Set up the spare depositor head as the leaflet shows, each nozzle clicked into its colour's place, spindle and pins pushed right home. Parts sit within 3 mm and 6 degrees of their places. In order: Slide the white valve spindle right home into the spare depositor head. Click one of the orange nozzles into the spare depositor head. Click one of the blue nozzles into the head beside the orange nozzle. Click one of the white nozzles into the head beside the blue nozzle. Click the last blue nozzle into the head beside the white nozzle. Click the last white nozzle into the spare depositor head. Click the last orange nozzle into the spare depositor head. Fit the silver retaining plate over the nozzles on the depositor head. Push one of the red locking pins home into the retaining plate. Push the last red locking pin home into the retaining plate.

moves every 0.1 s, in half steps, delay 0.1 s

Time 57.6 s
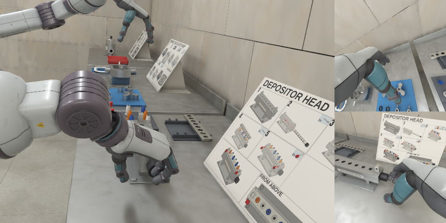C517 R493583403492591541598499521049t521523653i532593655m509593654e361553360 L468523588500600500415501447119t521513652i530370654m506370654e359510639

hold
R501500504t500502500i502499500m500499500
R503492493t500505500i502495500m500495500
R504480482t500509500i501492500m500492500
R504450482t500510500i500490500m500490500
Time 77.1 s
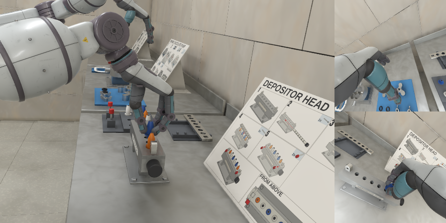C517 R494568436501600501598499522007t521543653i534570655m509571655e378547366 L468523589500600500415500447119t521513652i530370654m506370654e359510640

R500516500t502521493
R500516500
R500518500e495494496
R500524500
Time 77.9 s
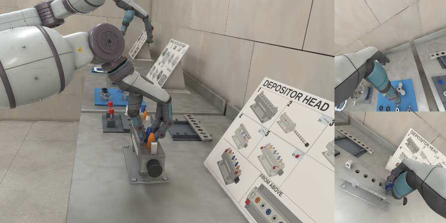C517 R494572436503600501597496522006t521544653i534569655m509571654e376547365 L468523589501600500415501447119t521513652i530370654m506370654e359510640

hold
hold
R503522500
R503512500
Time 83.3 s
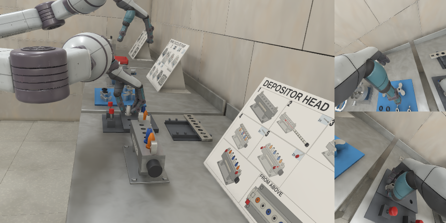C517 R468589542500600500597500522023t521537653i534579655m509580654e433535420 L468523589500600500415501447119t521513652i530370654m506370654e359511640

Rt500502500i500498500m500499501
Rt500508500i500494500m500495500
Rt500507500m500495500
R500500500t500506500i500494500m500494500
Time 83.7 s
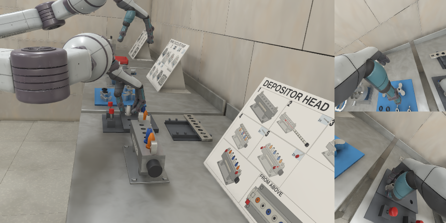C517 R468589542500600500597500522015t521540654i534575655m509577655e433535420 L468523589500600500415501447119t521513652i530370654m506370654e359511640

Rt500506500i500493500m500495500
Rt500503500i500493500m500494500
Rt500500499i500493499m500499499
Rt500505498i499497498m500497498
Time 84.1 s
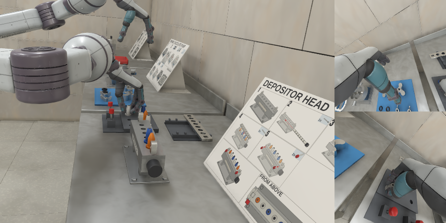C517 R469589542500600500597500522009t521541654i534569656m509573655e433535420 L468523589500600500415501447119t521513652i530370654m506370654e359511640

Rt501512497i499497498m500496498
Rt502516496i499497498m499495498
Rt501512497
R500492500
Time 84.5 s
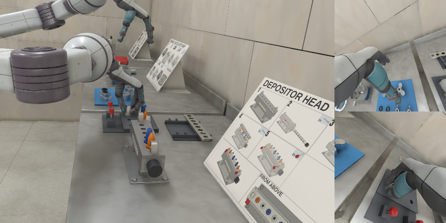C517 R468589542500600500597500522007t521544653i534570655m509573655e433535420 L468523589500600500415501447119t521513652i530370654m506370654e359511640

R500480500t501510497
R500466497
R500454490
R495446466t501511497i498495499m500494498
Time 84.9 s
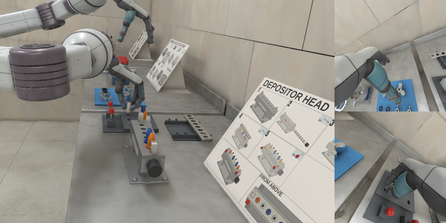C517 R469583541500600500597500522007t521544653i534570654m508573655e433533419 L468523589500600500415500447119t521513652i530370654m506370654e359511640

R494446440e469494451
R491458415m500494497e455506424
R489476399t501512497i499494498m500493497e442512413
R490482394t501513496e433514410
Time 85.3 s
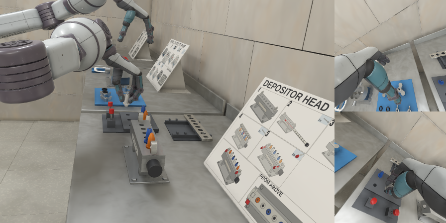C517 R467574524500600500597500522007t521544653i534570655m509573655e423533404 L468523588500600500415500447119t521513652i530370654m506370654e359511640

R491482395m500493497e429516415
R495482397
R502482397
R510482397
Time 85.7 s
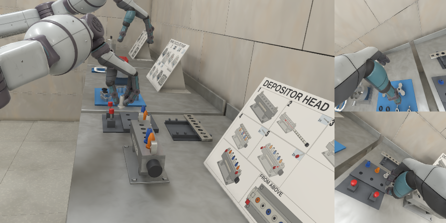C517 R466570502500600500597500522006t521544653i534569655m509573655e408537386 L468523589501600500415501447119t521513652i530370654m506370654e359511640

R517482397
R525482398
R532482401
R540482405
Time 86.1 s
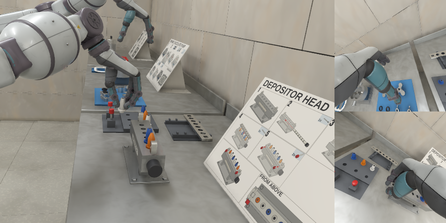C517 R471566480500600500597500523006t521544653i534569655m509573655e393541375 L468523588501600500415501447119t521513652i530370654m506370654e359511640

R545482406
R551482409e466506480 Le500502500
R555482411e476504483
R556482413e485504489
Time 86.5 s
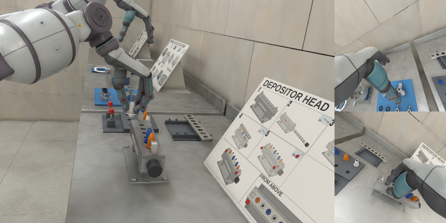C517 R482562460499600500597500523006t521544653i534569655m509573655e386543370 L468523588501600500415501447119t521513652i530370654m506370654e359511640

R554488414e487506492
R546506430e487504492
R533526449e484504492
R516534474
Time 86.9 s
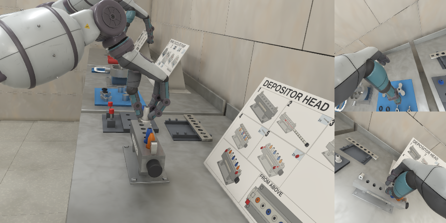C517 R492563445499600500597501522006t521544653i534569655m509573655e383545369 L468523588500600500415501447119t521513652i530370654m506370654e359511640

R506530491
R501516502
hold
R498500501
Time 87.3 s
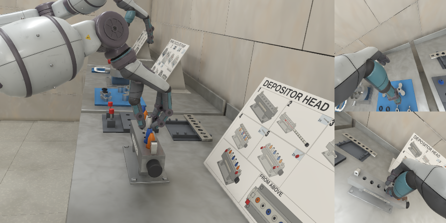C517 R492567444500600500597500522006t521544653i534569655m509573655e382545368 L468523589500600500415500447119t521513652i530370654m506370654e359511640

hold
Rt501515495i498493497m500491496
R500506500500500497500t502519493i498491496m499490495
R498510501504500495500t502520493m499489495
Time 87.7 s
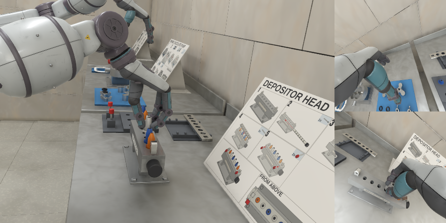C517 R492567444501600500597500522006t521545653i534569655m509573655e381545368 L468523589500600500415500447119t521513652i530370654m506370654e359511640

R497514500
R499514498503500498500
R500516500
R500518500
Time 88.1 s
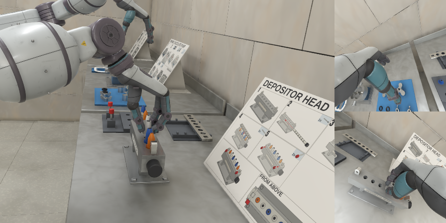C517 R492570444503600502597497522005t522545653i534569654m509573654e379546367 L468523588500600500415501447119t521513652i530370654m506370654e359511640

R500524500
R502530499500500500500
R503534500
R503534500
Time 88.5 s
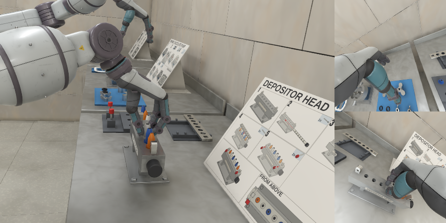C517 R492572444504600502597496522005t521545653i534568654m508572654e378547366 L468523589501600500415501447119t521513652i530370654m506370654e359511640

hold
R504532499
R504532499
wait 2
R504522499
R504514499
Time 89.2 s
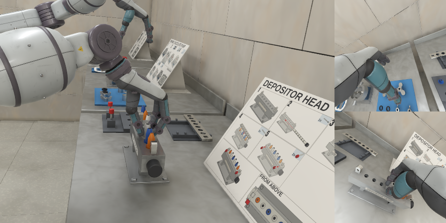C517 R492572444504600502597495522005t521545653i534568654m508573654e378547366 L468523589501600500415501447119t521513652i530370654m506370654e359511640

R504504499
R502498499
R502498499
R503498500
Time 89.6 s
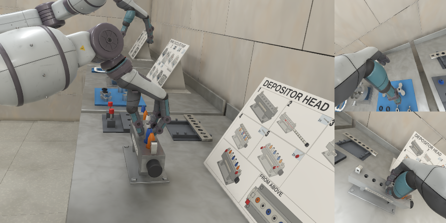C517 R492572444503600502597497522005t522545653i534568654m508573654e378547367 L468523589500600500415500447119t521513652i530370654m506370654e359511640

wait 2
Rt501515495i498494498m500493497
R502496499t500505498i499498499m500498499
R502494499t500499500i500501500m500501500
R502490499
R502478499i500501500m500501500
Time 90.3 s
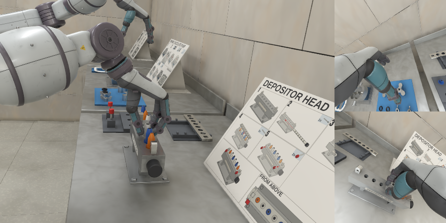C517 R492571444503600502597497522009t522542653i534570654m508574655e378547367 L468523589500600500415500447119t521513652i530370654m506370654e359511640

R501462502t500500499m500501500
R498444511t500498500i500502500m500503500
R497438527t500493500i500508500m500507500
R494462561t500492500i500510500m500507500
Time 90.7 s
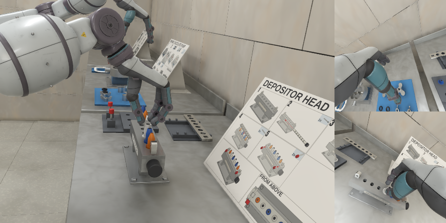C517 R492561447503600502597497522014t522540653i534573654m508577654e382546369 L468523588500600500415501447119t521513652i530370654m506370654e359511639

R495492592498500501500t500494500
R493510606m501501500
R493514606
R490516606
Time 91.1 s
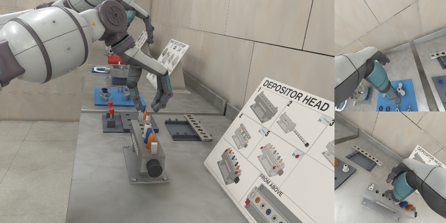C517 R490561468503600501597497522026t522535653i534580654m509581654e393541375 L468523589500600500415500447119t521513652i530370654m506370654e359511640

R490514606
R492514605500500503500e563480546
R493514606e563484553 Le501504502
R493516606e564486555
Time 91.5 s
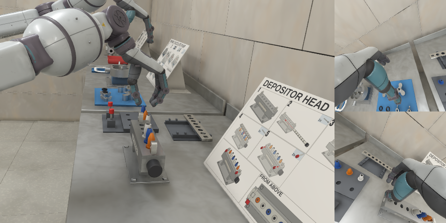C517 R488564490501600501598499522026t522535653i534580654m509581654e407537385 L468523588500600500415500447119t521513652i530370654m506370654e359512639

R491514607
R490514606500500500500
R492514605
R492514605e559488571
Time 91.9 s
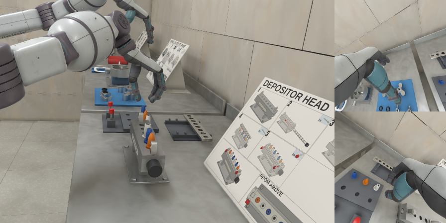C517 R486567513501600501598499522026t522535653i534580654m509581654e420533399 L468523588500600500415501447119t521513652i530370654m506370654e359511639

R492514605500500500500e556490578
R492516605e554488582
R492514602500500500500e551488581
R492520587e540492572
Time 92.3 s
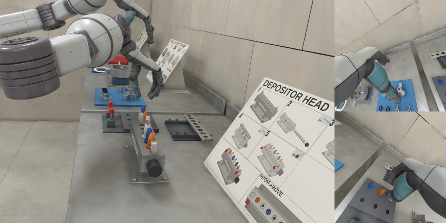C517 R484570536501600500598499522026t522535653i534580654m509581654e431530417 L468523589500600500415500447119t521513652i530370654m506370654e359511639

R493526569500500500500e529500558
R497530537
R499528513
R500518500
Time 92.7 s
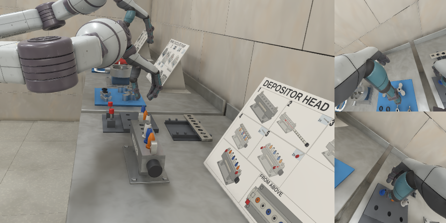C517 R483576545500600500598500522026t522535653i534580654m509581654e436531425 L468523589500600500415500447119t521513652i530370654m506370654e359511640

hold
hold
hold
R502514499t500502500i499500500
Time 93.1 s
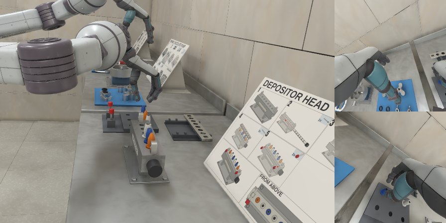C517 R483577545501600500598499522026t522535653i534580654m509581654e436531425 L468523589500600500415501447119t521513652i530370654m506370654e359511639

R500530497500498503500t500507499i499498500m499497499
R500546497t500502500i499500500m500499500
R502550499t500506499i500498500m500497500e500522497
R500544500t500497500i501500500m500500501
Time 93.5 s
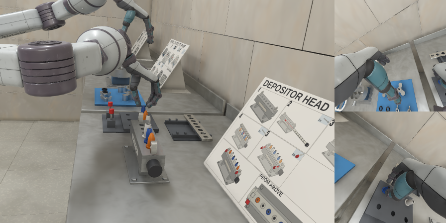C517 R483585545499600500597501523020t522539653i533580654m509579654e436534424 L468523588501600500415501447119t521513652i530370654m506370654e359511640

R500532500
Rm500501500
R500504500
hold
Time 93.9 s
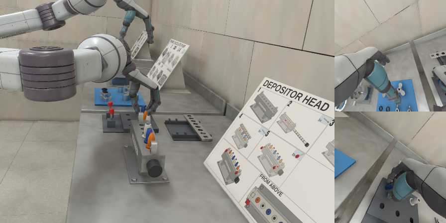C517 R483589545499600500597501523023t521536653i534579654m509579654e436535424 L468523588500600500415501447119t521513652i530370654m506370654e359511639

hold
Rt500501500i499499500m500498500
Rt500504500i499496500m500495500
hold
Ri500496500m500495500
Rt500503500i500496500m500495500
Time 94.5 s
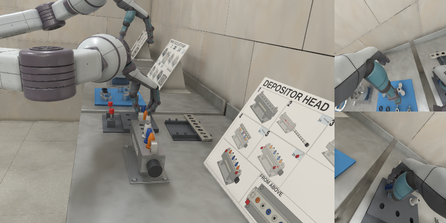C517 R483589545499600500597501523016t522539653i533576654m509575654e436535424 L468523589500600500415500447119t521513652i530370654m506370654e359511639

Rt500503500i500496500m500495500
Ri500496500m500495500
Rt500498500i500496500m500500499
Ri500495500m500501499
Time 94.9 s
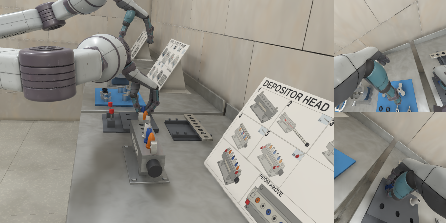C517 R483589545499600500597501523011t522540653i533572655m509571655e436535424 L468523589500600500415500447119t521513652i530370654m506370654e359511639

R500502500t500503499i500499499m500498499
Rt500509498i500499499m500495499
Ri499499499
R500498500t500507499i499498499
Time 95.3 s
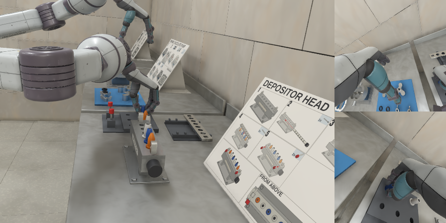C517 R483589545499600500597501523009t522541653i534571654m509570654e436535424 L468523589500600500415500447119t521513652i530370654m506370654e359511639

R500492500t500507499i499496499
R500482500t500508498m499495498
R500468500
R499454496
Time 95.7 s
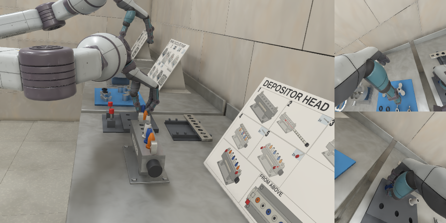C517 R483587545499600500597501523009t522541653i533571654m509570655e436534424 L468523589500600500415500447119t521513652i530370654m506370654e359511639

R502438482e492488486
R503430463
R504438438
R505452415
